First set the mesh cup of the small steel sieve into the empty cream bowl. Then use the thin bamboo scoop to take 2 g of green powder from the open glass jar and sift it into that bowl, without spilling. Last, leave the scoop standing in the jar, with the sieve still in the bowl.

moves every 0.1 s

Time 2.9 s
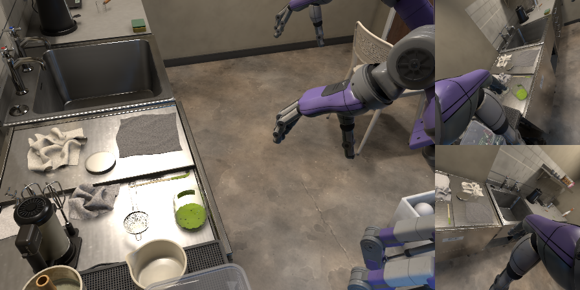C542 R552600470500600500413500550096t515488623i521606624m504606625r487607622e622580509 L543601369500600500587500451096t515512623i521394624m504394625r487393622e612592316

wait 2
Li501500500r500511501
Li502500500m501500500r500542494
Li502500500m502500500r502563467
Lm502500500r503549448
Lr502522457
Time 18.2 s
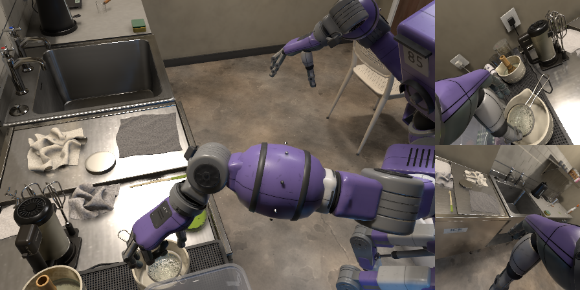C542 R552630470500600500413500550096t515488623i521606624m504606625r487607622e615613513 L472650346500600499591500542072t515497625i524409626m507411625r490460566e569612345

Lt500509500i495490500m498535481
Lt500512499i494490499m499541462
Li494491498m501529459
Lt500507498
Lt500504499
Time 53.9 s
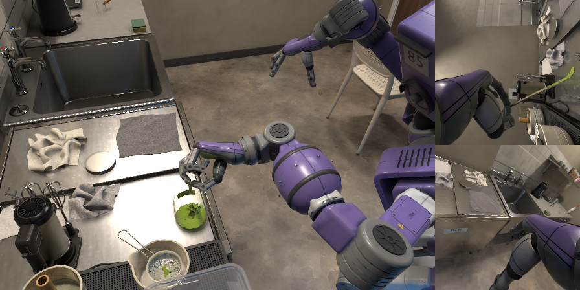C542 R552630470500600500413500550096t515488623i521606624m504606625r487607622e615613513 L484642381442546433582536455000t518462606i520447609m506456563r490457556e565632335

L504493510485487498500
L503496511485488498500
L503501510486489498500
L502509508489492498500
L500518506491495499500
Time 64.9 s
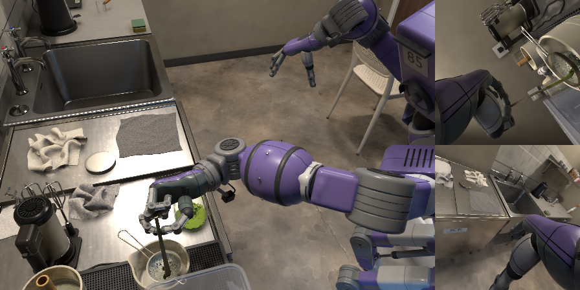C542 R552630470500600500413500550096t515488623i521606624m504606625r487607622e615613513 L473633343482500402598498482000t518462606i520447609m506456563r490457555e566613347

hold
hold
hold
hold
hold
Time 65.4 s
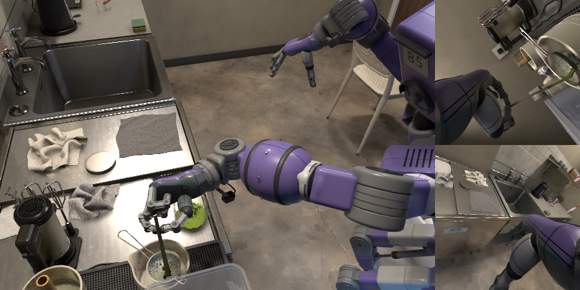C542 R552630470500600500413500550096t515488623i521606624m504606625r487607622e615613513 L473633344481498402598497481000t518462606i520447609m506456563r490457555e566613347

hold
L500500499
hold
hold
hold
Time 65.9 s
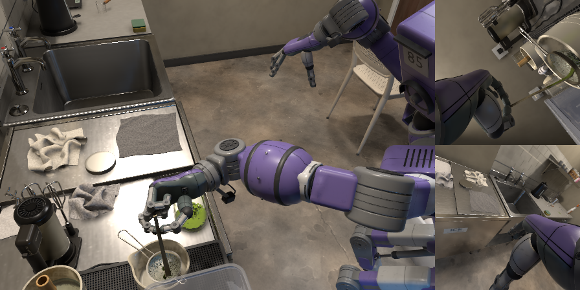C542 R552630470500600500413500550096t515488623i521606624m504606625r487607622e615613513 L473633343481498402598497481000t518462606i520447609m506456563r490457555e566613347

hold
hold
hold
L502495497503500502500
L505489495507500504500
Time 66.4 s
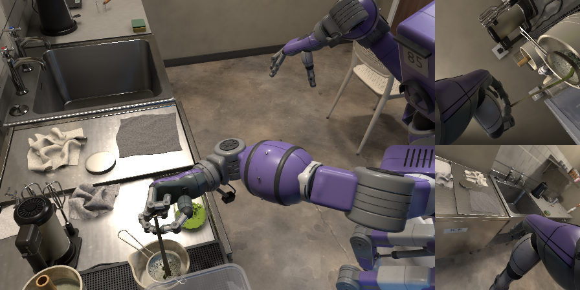C542 R552630470500600500413500550096t515488623i521606624m504606625r487607622e615613513 L473632343481500402598498481000t518462606i520447609m506456563r490457555e567613346

L508483498511502506500
L510481505513504508500
L510485519513508507500
L510490533511511505500
L509496543509513504500
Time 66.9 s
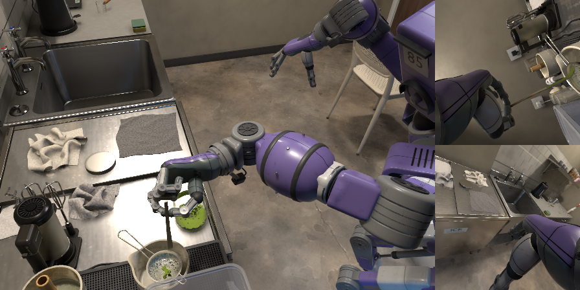C542 R552630470500600500413500550096t515488623i521606624m504606625r487607622e615613513 L478625350470517406595513472000t518462606i520447609m506456563r490457555e572613340

L508499546507514503500
L507503547505515502500
L507508546503515502500
L507517544499514501500
L506524543495514499500
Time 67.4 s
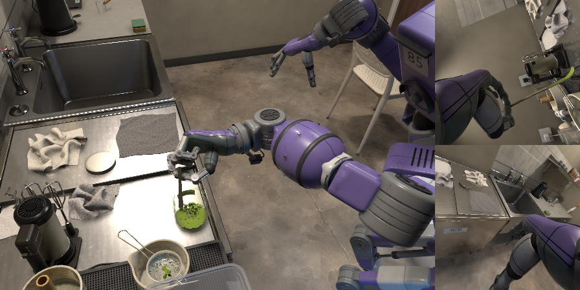C542 R553630470500600500413500550096t515488623i521606624m504606625r487607622e615613513 L481628373447522418585519451000t518462606i520447609m506456563r490457555e572612342

L505530539492513498500
L505532533492511499500e490497513
L503533522493507499500e489500512
L501532512495503499500e489503510
L500533505495501499500
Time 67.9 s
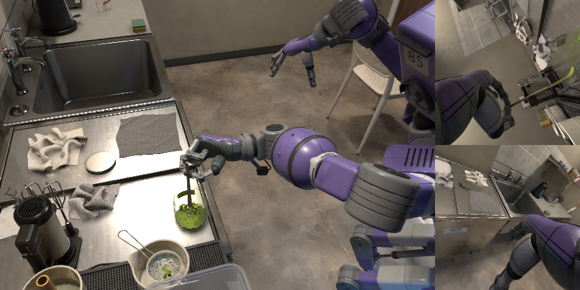C542 R553630470500600500413500550096t515488623i521606624m504606625r487607622e615613513 L482644388435513425576510436000t518462606i520447609m506456563r490457555e566612348

L500532503496501500500
L501529501497501500500
L500525500
L500519498502500500500
L500512496507499500500
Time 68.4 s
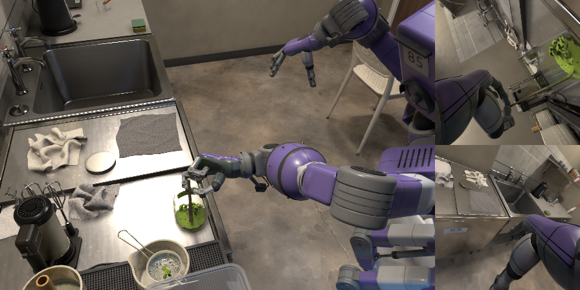C542 R552630470500600500413500550096t515488623i521606624m504606625r487607622e615613513 L482658389435511425576508435000t518462606i520447609m506456563r490457555e561616350

L501508494512500500500
L500506493515500500500
L500505493516500501500
L500505494515500501500
L500506495514500501500
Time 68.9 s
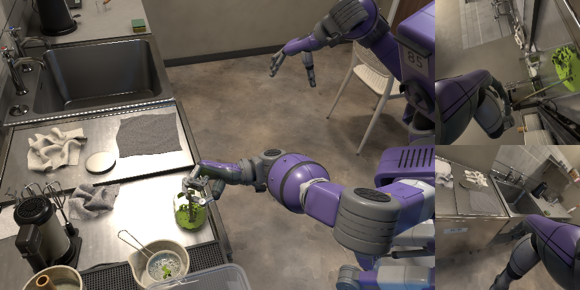C542 R552630470500600500413500550096t515488623i521606624m504606625r487607622e615613513 L482662386435528430576524439000t518462606i520447609m506456563r490457555e563623342

L500507496514500500500t501496499
L500508497513500500500
L500507499511500501500
L500506500510500501500
L500505500509500500500
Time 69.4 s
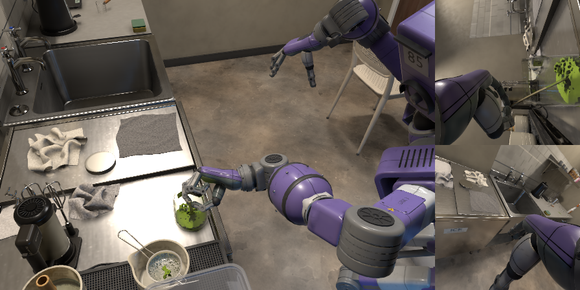C542 R552630470500600500413500550096t515488623i521606624m504606625r487607622e615613513 L483666385435542437576537446000t518462606i520447609m506456563r490457555e564629337

L500504499509500500500
L500502497509500501500
L500499495509500501500
L500496493509500500500
L500494492509500500500
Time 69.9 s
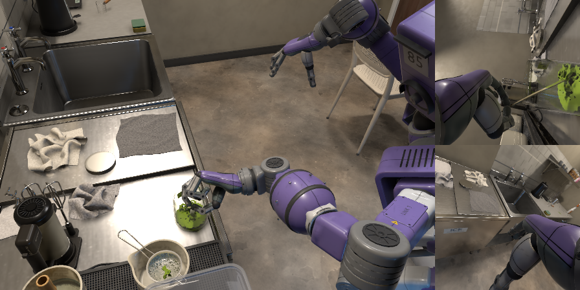C542 R552630470500600500413500550096t515488623i521606624m504606625r487607622e615613513 L483666383434551445575546453000t518462606i520447609m506456563r490457555e566635332

L501492492509500501500
L501490492509500501500
L500487491508500500500
L500483492506500500500
L500478493505500500500
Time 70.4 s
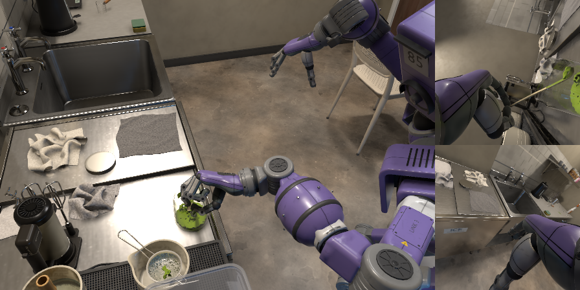C542 R552630470500600500413500550096t515488623i521606624m504606625r487607622e615613513 L483661379434559453575552460000t518462606i520447609m506456563r490457555e571643326

L500475495
L500474496
L500479498
L500486499
hold
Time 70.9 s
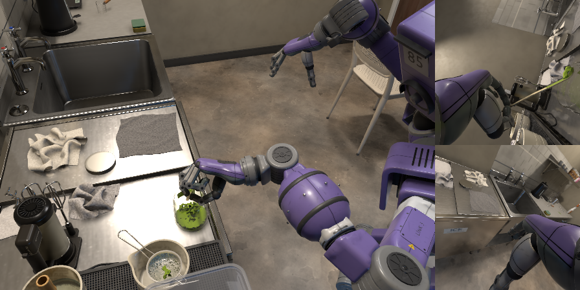C542 R552630470500600500413500550096t515488623i521606624m504606625r487607622e615613513 L483650378434560454575553461000t518462606i520447609m506456563r490457555e572641326

L500498500
hold
hold
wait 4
L500501501
hold
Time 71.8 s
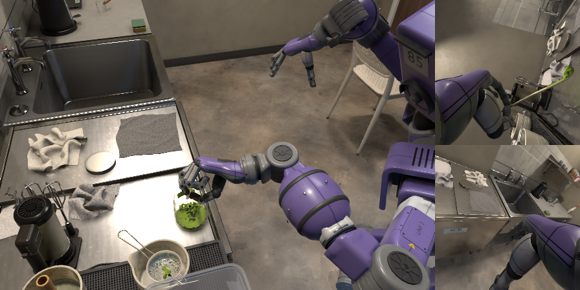C542 R552630470500600500413500550096t515488623i521606624m504606625r487607622e615613513 L483649378434560454575553461000t518462606i520447609m506456563r490457555e572641326

L500500500
hold
L500498498
L499494497
L499488493
L498481488
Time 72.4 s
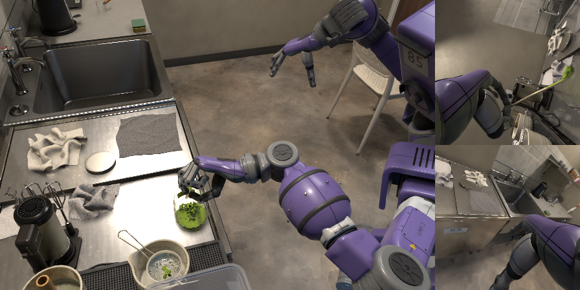C542 R552630470500600500413500550096t515488623i521606624m504606625r487607622e615613513 L482647377434560454575553461000t518462606i520447609m506456563r490457555e572642325

L498477481500499500500
L499476476500497501500
L500481470499493500500
L501486463498488500500
L502490459498486500500
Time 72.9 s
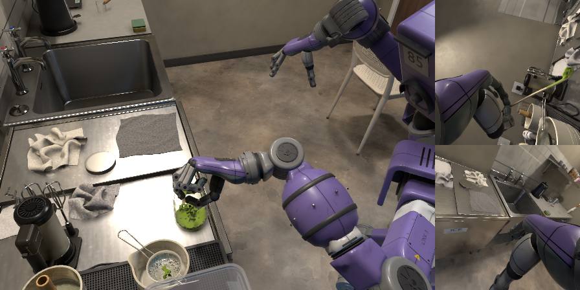C542 R552630470500600500413500550096t515488623i521606624m504606625r487607622e615613513 L482637363439559448579553468000t518462606i520447609m506456563r490457555e574646323

L502492458497485500500
L502495460496486499500
L501496462495487498500
L500498465494489498500
L500499466494490498500
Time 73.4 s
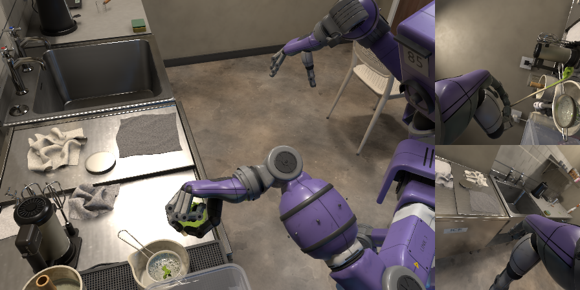C542 R552630470500600500413500550096t515488623i521606624m504606625r487607622e615613513 L483634342454556431585550483000t518462606i520447609m506456563r490457555e574651323

L500500467494490497500
L499500469493490497500
L497499477490491496500
L494499488487493494500
L492499501482496491500
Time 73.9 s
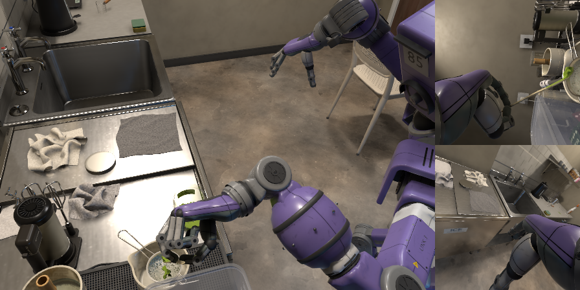C542 R552630470500600500413500550096t515488623i521606624m504606625r487607622e615613513 L483634328469547417590541490000t518462606i520447609m506456563r490457555e574649323

L489500513479499488500
L487500520477500486500
L486500524476500486500
L486501525477500486500
L486502524478501486500
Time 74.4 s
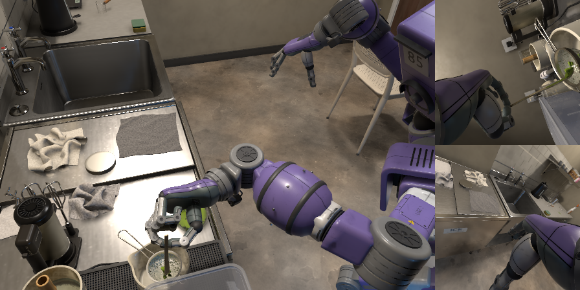C542 R553630470500600500413500550096t515488623i521606624m504606625r487607622e615613513 L477632337478516404597513480000t518462605i520447609m506456563r490457555e570627333

L488502520482501489500
L492502514487501492500
L496501508493500496500
L498500503497500498500
hold
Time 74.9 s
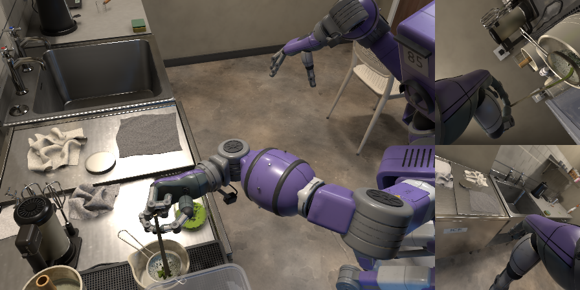C542 R552630470500600500413500550096t515488623i521606624m504606625r487607622e615613513 L473632344479498402598497479000t518462605i520447609m506456563r490457555e565621341

L500500500
hold
hold
hold
hold
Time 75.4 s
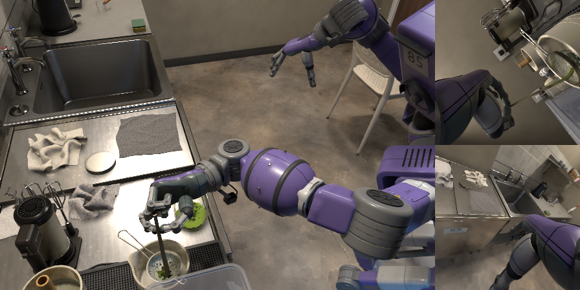C542 R552630470500600500413500550096t515488623i521606624m504606625r487607622e615613513 L473632344478498402598496478000t518462605i520447609m506456563r490457555e565621341

hold
L502495497503500502500
L504489495507501504500
L507483497512504506500
L509481504514508507500
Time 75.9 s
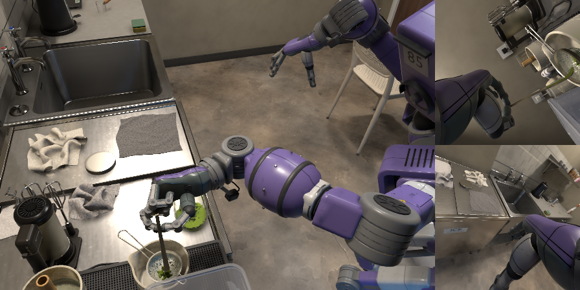C542 R552630470500600500413500550096t515488623i521606624m504606625r487607622e615613513 L474629342476506403597503476000t518462605i520447609m506456563r490457555e568622338

L509485518513515505500
L508491531511521503500
L507496541510526503500
L506499544508527502500
L504502543506526502500
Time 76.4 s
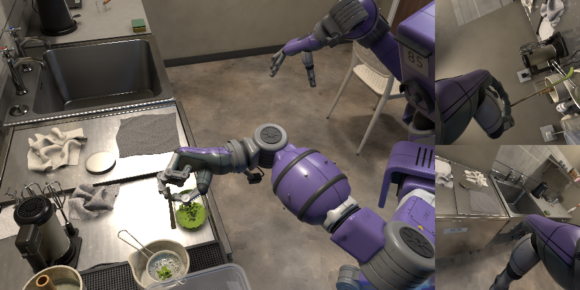C542 R553630470500600500413500550096t515488623i521606624m504606625r487607622e615613513 L477625359443522421582516445000t518462605i520447609m506456563r490457555e573630328

L503505541504525501500
L501511538501524501500
L500516534498522501500
L500519531495520502500
L500521530494518502500
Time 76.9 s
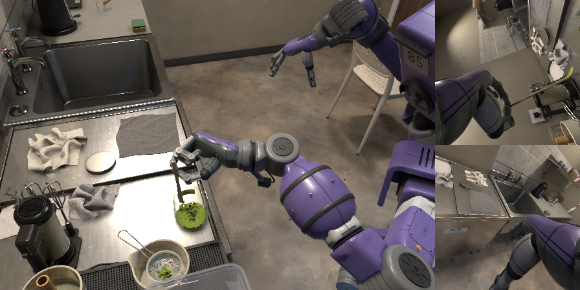C542 R552630470500600500413500550096t515488623i521606624m504606625r487607622e615613513 L477631379416520450553518417000t518462605i520447609m506456563r490457555e574641325

L500523528494517502500
L500524524494514502500
L501528517495510501500
L501531510495506501500
L501533505496503502500
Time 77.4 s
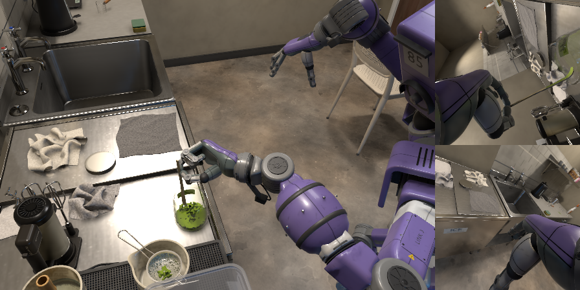C542 R552630470500600500413500550096t515488623i521606624m504606625r487607622e615613513 L477643390407514467534510407000t518462605i520447609m506456563r490457555e573649324

L501532502496501502500
L501529501497500502500
L500526501
L499520499502500499500
L499514497505500497500
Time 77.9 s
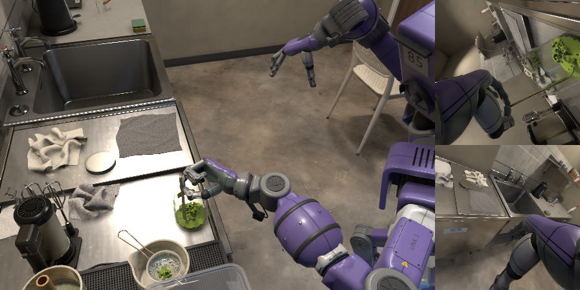C542 R552630470500600500413500550096t515488623i521606624m504606625r487607622e615613513 L477657391406511467533508406000t518462605i520447609m506456563r490457555e574656323

L498509495509500495500
L497506494513500493500
L496505494515500492500
L497505494514500492500
L497506495513500493500
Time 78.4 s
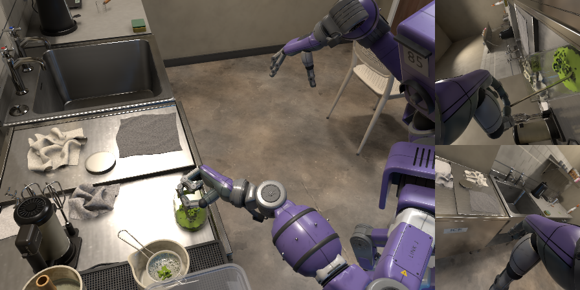C542 R552630470500600500413500550096t515488623i521606624m504606625r487607622e615613513 L476662388408528472535523409000t518462605i520447609m506456563r490457555e575663322

L498506496512500494500
L499507498511500495500
L499506498510500495500
L499506499509500495500
L500505499509500495500
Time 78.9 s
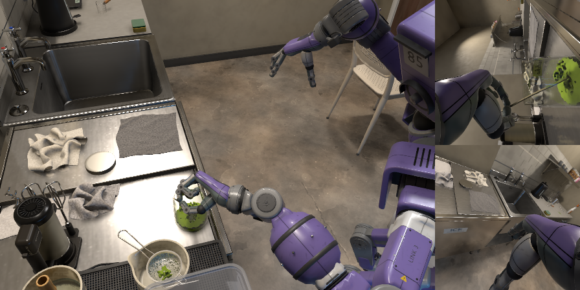C542 R552630470500600500413500550096t515488623i521606624m504606625r487607622e615613513 L476665387412542478538537415000t518462605i520447609m506456563r490457555e576667322

L500504499509500495500
L499502498509500496500
L497499496508500496500
L497496494508500496500
L496494493508500496500
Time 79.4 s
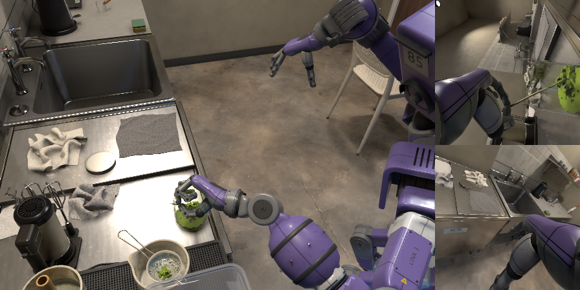C542 R552630470500600500413500550096t515488623i521606624m504606625r487607622e615613513 L475666386415551485541546421000t518462605i520447609m506456563r490457555e577669322

L496493493508500496500
L496490492508500496500
L497487493507500496500
L497482493506499497500
L497478494504499498500
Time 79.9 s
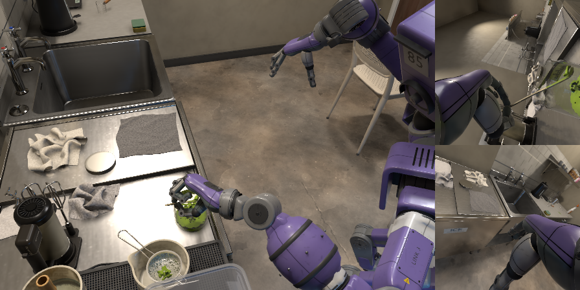C542 R552630470500600500413500550096t515488623i521606624m504606625r487607622e615613513 L473660382419558492545553428000t518462605i520447609m506456563r490457555e577667322

L497475496502500498500
L498474498
L499479498500500500500
L500486499
L500493499
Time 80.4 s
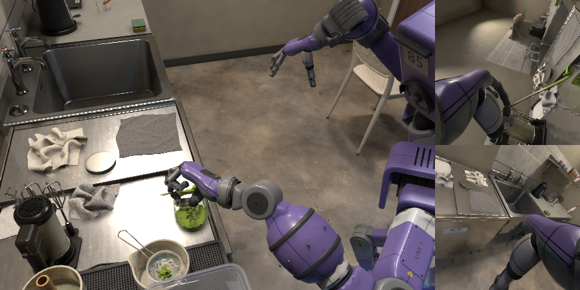C542 R552630470500600500413500550096t515488623i521606624m504606625r487607622e615613513 L472650381420560493546553429000t518462605i520447609m506456563r490457555e575660322

hold
hold
hold
L499496497
L498491494
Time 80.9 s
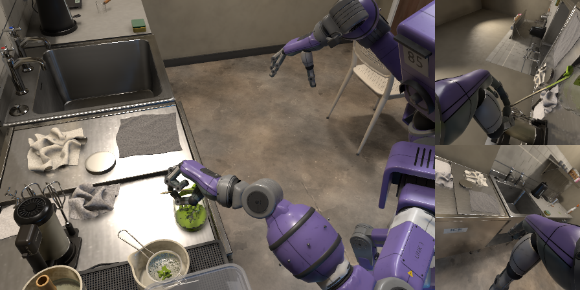C542 R552630470500600500413500550096t515488623i521606624m504606625r487607622e615613513 L472649381420560493546553429000t518462605i520447609m506456563r490457555e575659322

L496483489
L496478484500499500500
L497477479500496500500
L500480476500493500500
L504486473499488500500
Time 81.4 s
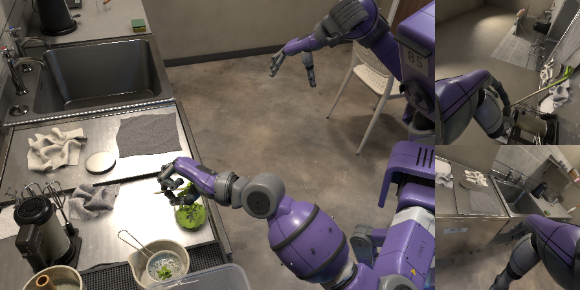C542 R552630470500600500413500550096t515488623i521606624m504606625r487607622e615613513 L471639372420560490549554431000t518462605i520447609m506456563r490457555e575656322

L507492470499483500500
L509494468498480501500
L509496469498480501500
L509496471498480500500
L510496471498479500500
